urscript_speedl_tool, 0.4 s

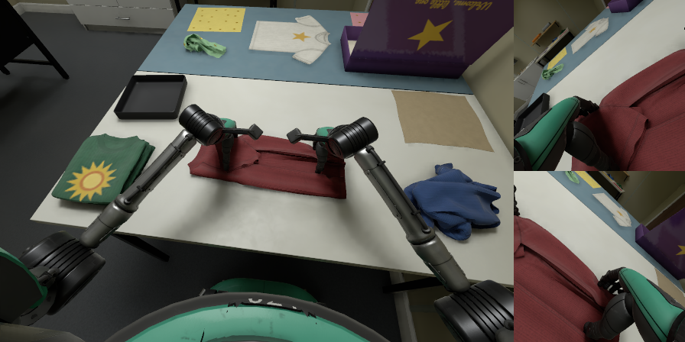R 165 498 360, 0 100 -3, 12 3 99, 71, tips 15 5 124, 21 89 125, 4 92 125, -13 90 122, -28 91 109. L -83 498 392, 0 100 -3, -12 -3 -99, 96, tips 15 12 123, 21 -105 125, 4 -105 126, -12 -107 122, -28 -104 102. Base. Head 6 51. Camera 1296, -1 84 54, 100 1 0

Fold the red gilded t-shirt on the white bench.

speedl(in_tool([0.001, -0.009, -0.001, 0.00, 0.00, 0.00]), a=5) # right
rq_move(69) # right
set_thumb([0.000, 0.000, 0.000]) # right
set_index([0.002, 0.003, 0.000]) # right
set_middle([0.000, -0.008, 0.001]) # right
set_ring([0.000, 0.000, 0.000]) # right
set_little([0.000, 0.000, 0.000]) # right
speedl(in_tool([-0.002, 0.013, 0.001, 0.00, 0.00, 0.00]), a=5) # left
rq_move(0) # left
set_thumb([0.000, 0.000, 0.000]) # left
set_index([0.002, -0.004, -0.002]) # left
set_middle([0.000, 0.000, 0.000]) # left
set_ring([0.000, 0.000, 0.000]) # left
set_little([0.000, 0.000, 0.000]) # left
set_base([0.000, 0.000, 0.000])
set_head([0.00, 0.00])
